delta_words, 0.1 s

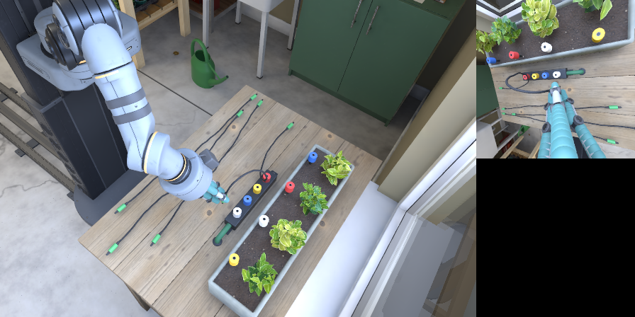R -3 800 440, 44 88 18, 0 21 -98, 14. Base. Camera 973, 4 82 57, 100 -5 0

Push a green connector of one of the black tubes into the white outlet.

R right 26 down 38 away 10 tipaway 5 cw 3 tipright 7 close 14
